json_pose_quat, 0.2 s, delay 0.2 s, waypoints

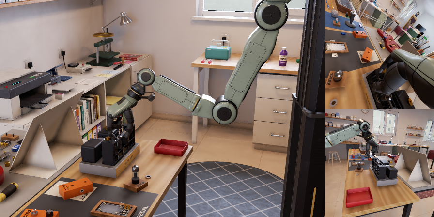R 647 -2 180, 1 0 -100, 92 39 0, 22, tips 19 27 148, 21 83 149, 8 52 89, -14 49 80. Base. Camera 384 1570 839, 5 -94 -32, -100 -6 0
{"arm": {"position": [0.647, -0.002, 0.180], "rotation": [0.003, 0.551, 0.834, 0.000], "gripper": 0.022, "thumb": [0.019, 0.027, 0.148], "index": [0.021, 0.083, 0.149], "middle": [0.008, 0.052, 0.089], "ring": [-0.014, 0.049, 0.080]}, "base": [0.000, 0.000, 0.000]}

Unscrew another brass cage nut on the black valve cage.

{"arm": {"position": [0.670, -0.029, 0.179], "rotation": [0.001, 0.553, 0.833, 0.000], "index": [0.019, 0.085, 0.149]}}
